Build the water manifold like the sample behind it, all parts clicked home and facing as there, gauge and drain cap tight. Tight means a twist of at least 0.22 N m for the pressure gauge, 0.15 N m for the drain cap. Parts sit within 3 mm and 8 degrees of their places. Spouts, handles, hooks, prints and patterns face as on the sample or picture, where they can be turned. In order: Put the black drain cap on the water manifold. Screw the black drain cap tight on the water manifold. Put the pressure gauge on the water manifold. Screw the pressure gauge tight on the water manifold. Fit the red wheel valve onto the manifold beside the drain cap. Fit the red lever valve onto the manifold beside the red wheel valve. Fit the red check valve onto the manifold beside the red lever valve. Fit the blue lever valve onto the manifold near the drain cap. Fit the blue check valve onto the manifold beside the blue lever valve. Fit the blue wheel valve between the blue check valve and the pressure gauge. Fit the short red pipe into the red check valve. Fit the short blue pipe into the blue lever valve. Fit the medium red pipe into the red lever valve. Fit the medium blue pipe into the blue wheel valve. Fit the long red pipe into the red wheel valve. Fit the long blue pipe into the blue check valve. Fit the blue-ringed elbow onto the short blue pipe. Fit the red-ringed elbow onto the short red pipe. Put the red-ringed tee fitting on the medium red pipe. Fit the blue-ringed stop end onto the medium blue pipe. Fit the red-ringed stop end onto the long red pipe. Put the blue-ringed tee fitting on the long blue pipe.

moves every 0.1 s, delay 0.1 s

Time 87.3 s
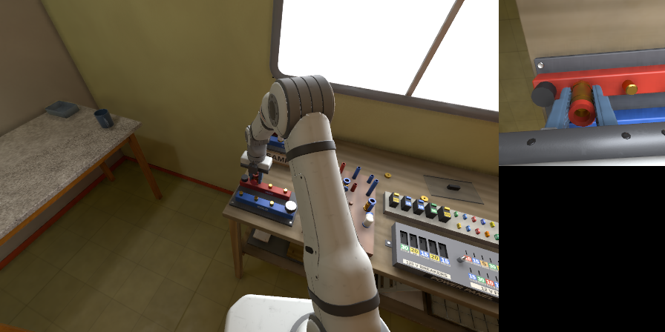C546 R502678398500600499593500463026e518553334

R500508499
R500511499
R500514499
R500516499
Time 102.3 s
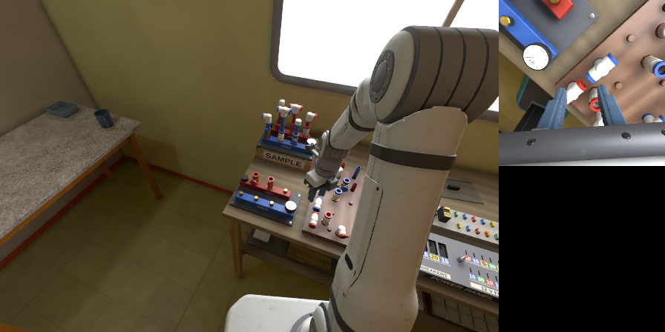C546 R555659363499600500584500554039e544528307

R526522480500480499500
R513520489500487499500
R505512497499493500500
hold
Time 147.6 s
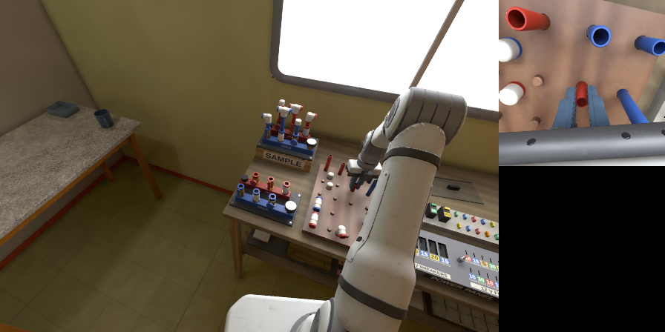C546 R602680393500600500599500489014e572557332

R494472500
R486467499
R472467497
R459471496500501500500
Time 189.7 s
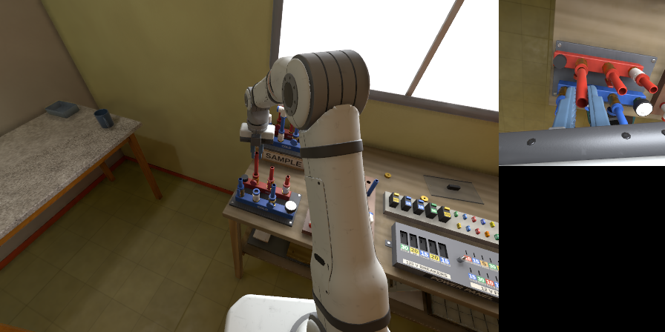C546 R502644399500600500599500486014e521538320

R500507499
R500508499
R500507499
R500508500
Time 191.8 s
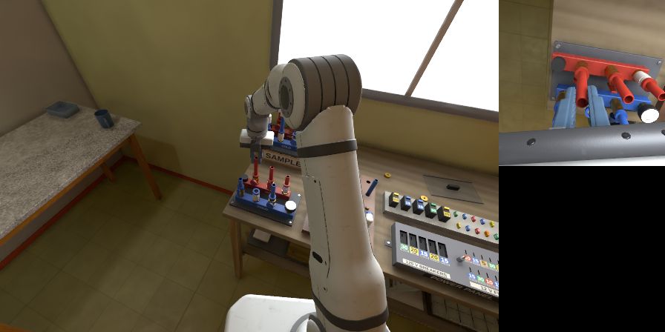C546 R502650399500600500599500486014e520540323

R501498500
hold
hold
R500500500500500500500
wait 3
R500500500500500500510
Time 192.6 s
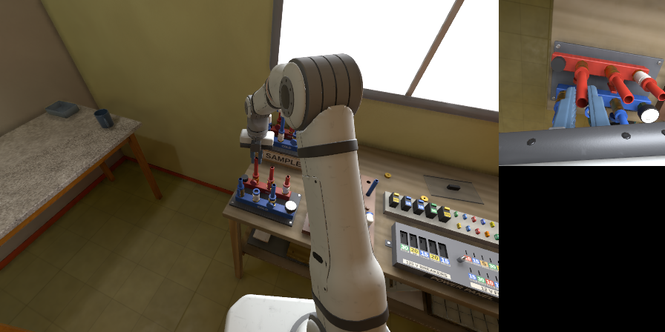C546 R502650398500600500599500486014e521540323

hold
hold
hold
hold
hold
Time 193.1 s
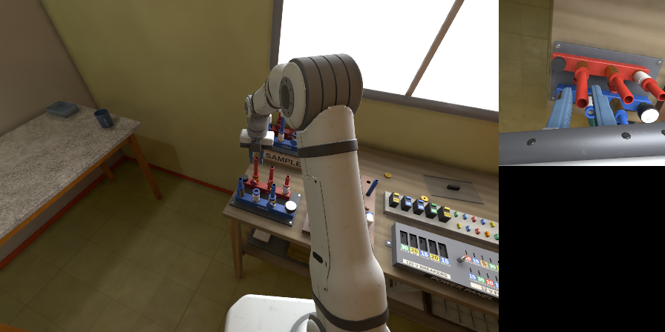C546 R502650399500600500599500486024e521540323

R500495499500500500505
R501485499
R506473499
R520465498
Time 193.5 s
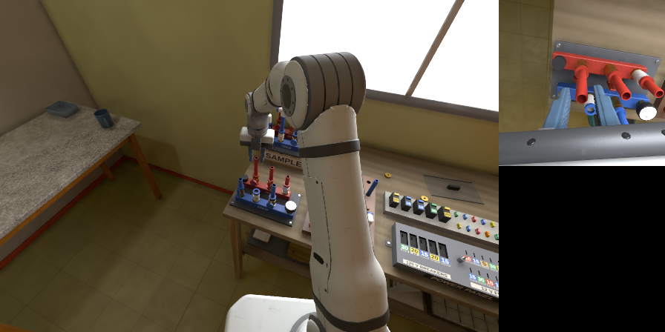C546 R502646398500600500599500486029e521539322

R535468496
R549480495
R555494494
R558503494
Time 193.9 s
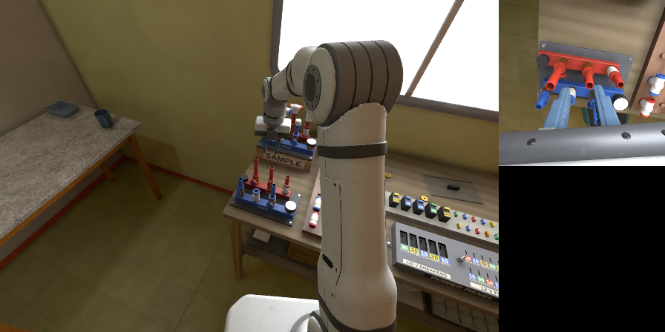C546 R517636397500600500599500486029e527534316

R558507494
R558508493
R558509494
R558509494
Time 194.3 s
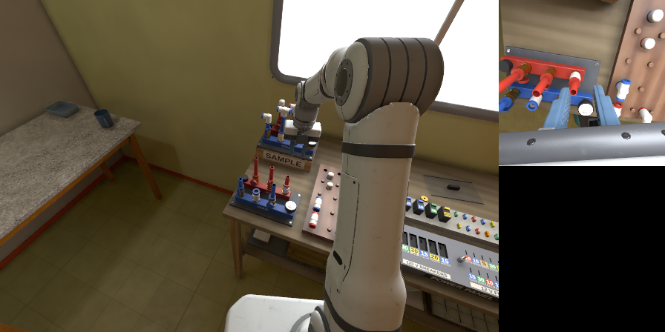C546 R541638395499600500599501486029e537532315

R557509494
R557509494
R558509494
R558509493
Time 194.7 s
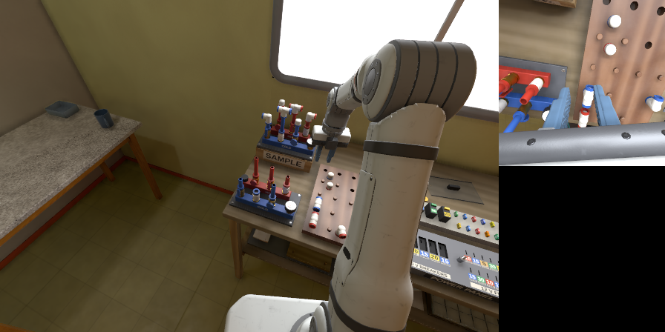C546 R564642392500600500599500486029e547533315

R558509493
R557509494
R557509495
R557511494
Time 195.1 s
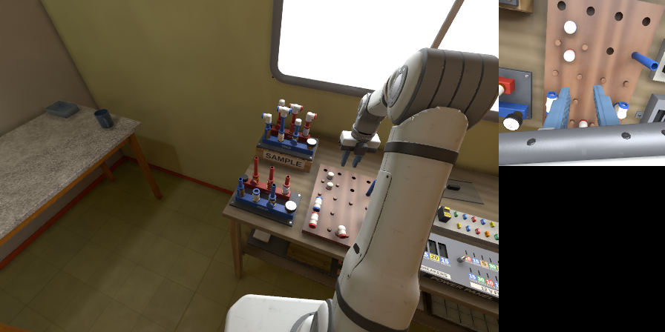C546 R587646390500600500599500486029e558536316

R556514494
R554519494
R546523495
R531525496
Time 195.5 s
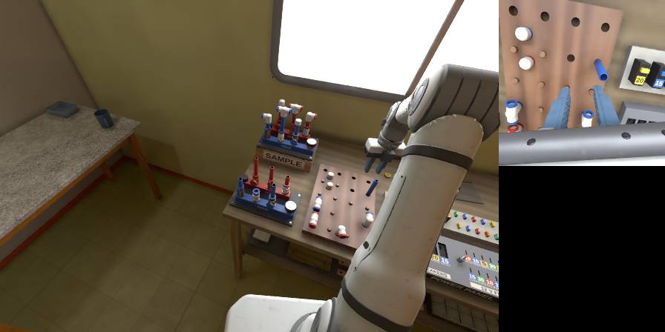C546 R609652388500600500599500486029e570543319

R516521498
R505512500
R501503500
hold
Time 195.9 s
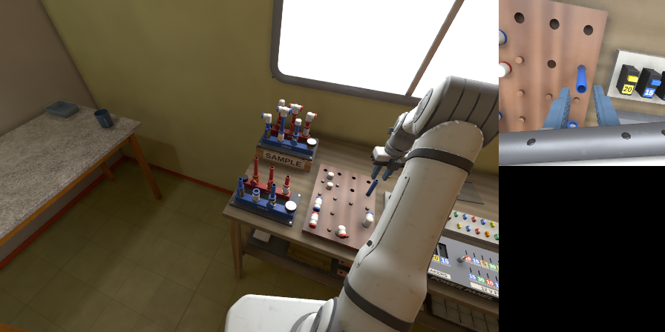C546 R616659387500600500599500486029e576548321

hold
R500509500
R500517501
R500522500
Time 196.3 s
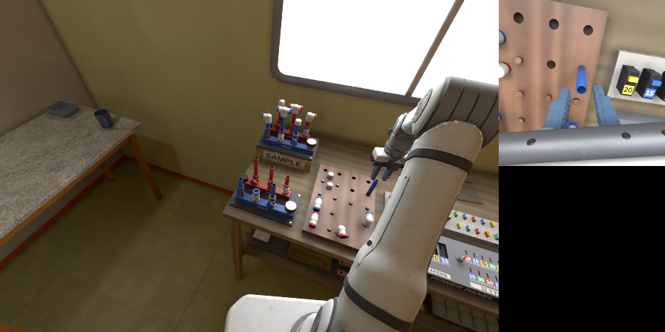C546 R616661387500600500599500486029e576548322

R500519500
R499512499
hold
hold
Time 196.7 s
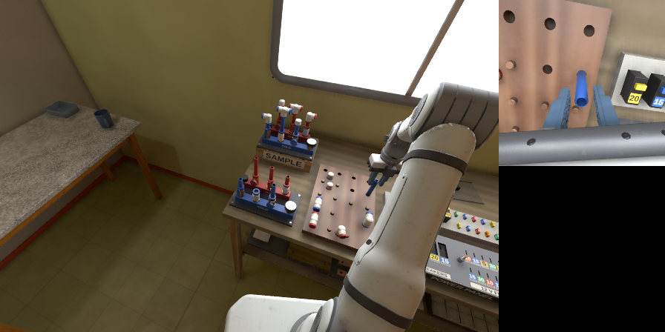C546 R616668387500600500599500486029e577552324

R500500500500500500471
hold
hold
hold
hold
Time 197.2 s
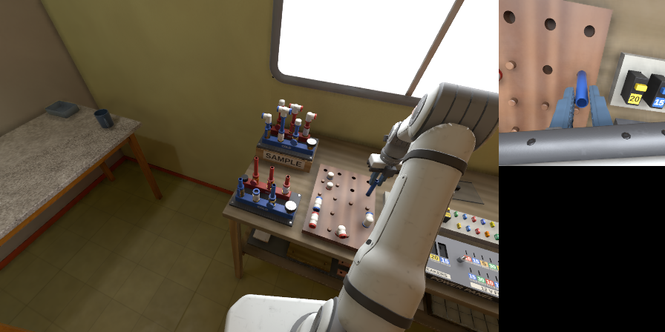C546 R616668387500600500599500486015e577552324

hold
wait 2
R500492500
R499482500
R493471499
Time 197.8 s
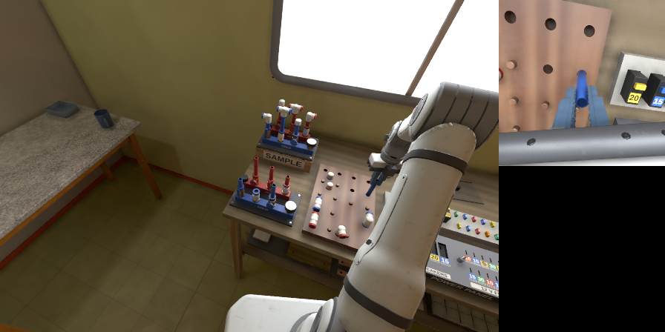C546 R616666387500600500599500486014e577552324

R485465499
R470466497
R458471496
R449477495
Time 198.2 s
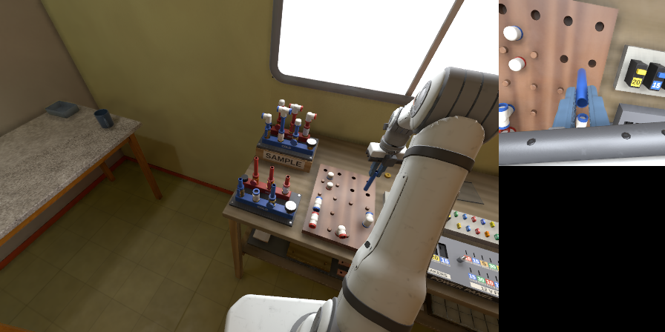C546 R607653386500600500599500486014e571544319

R446481496
R445484496
R445486496
R445486495
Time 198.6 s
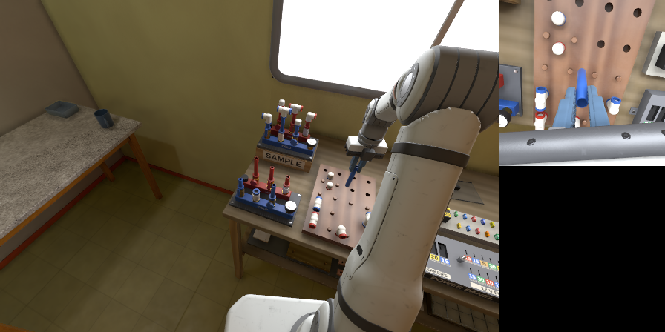C546 R586646385501600500599499486014e559535314

R445487495
R445487495
R445487496
R445486496
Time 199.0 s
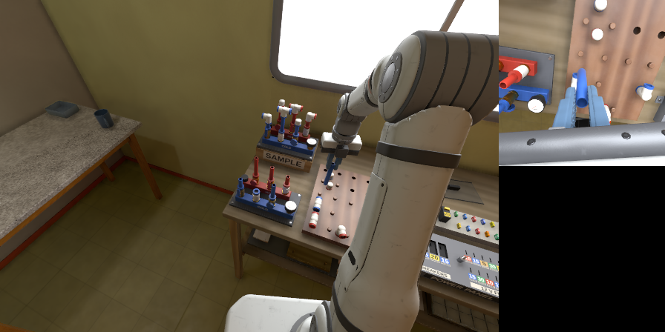C546 R564641383501600500599499486014e548529309

R445486496
R445488495
R444489495
R444491496
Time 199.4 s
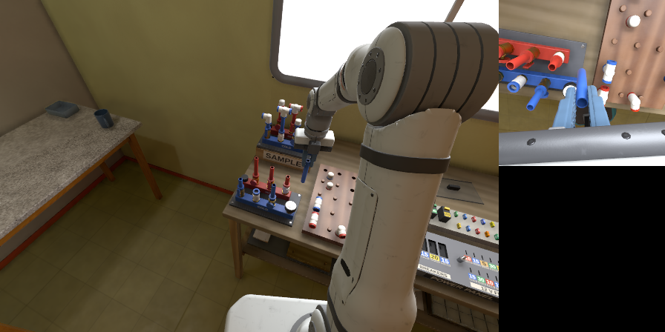C546 R541635381500600500599500486014e539526304

R444493496
R444497496
R444502495
R447511496
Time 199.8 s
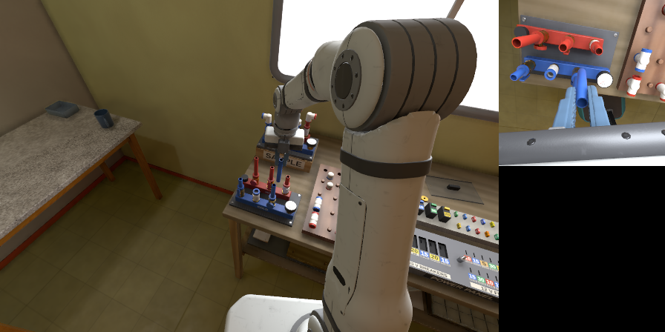C546 R518633379500600500599500486014e531525301

R454520496
R470525498
R485525499
R496516500
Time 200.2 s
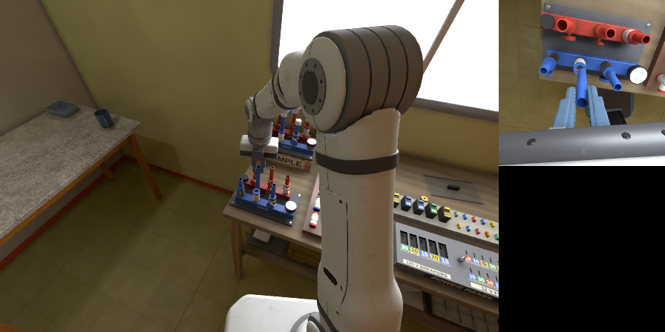C546 R503641378500600500599500486014e523527305

hold
hold
hold
hold
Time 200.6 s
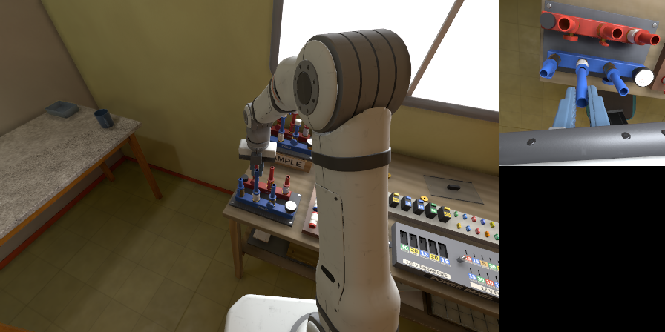C546 R502644378500600500599500486014e522529307

hold
R500502499
R501505499
R501508499
R500508500
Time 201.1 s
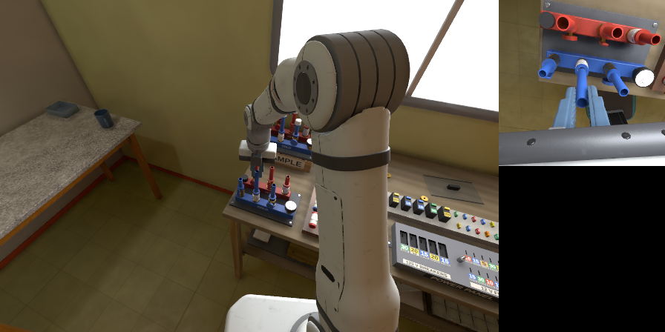C546 R502645378500600500599500486014e522529307

R500507500
R500507500
R500507500
R500507500
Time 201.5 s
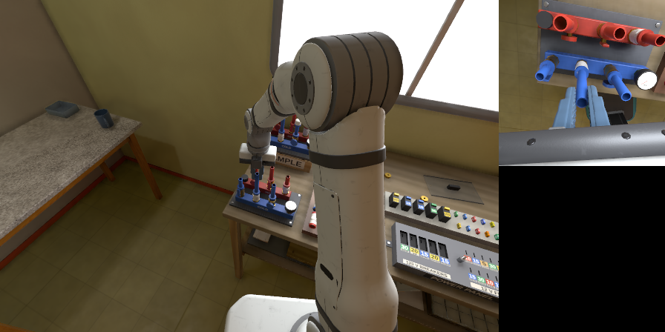C546 R502648378500600500599500486014e522530309

R500507500
R500507500
R500510500
R500513500
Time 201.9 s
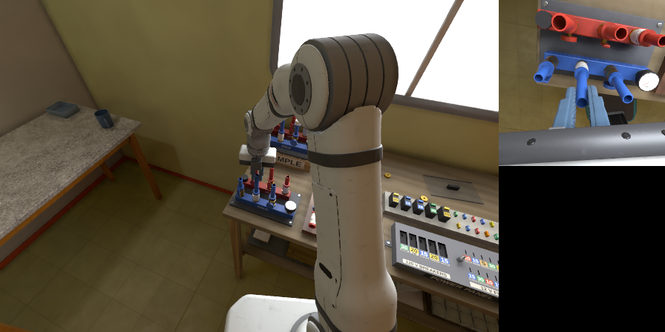C546 R502650378500600500599500486014e521530310

R500516500
R500517500
R500518500
hold
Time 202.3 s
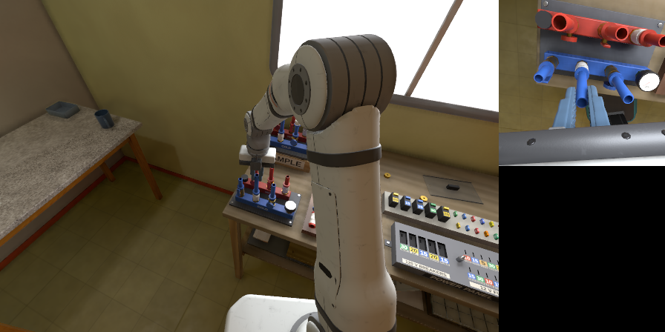C546 R502650378500600500599500486014e521531311

R500518500
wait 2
R500510500
R500504500
R500500500
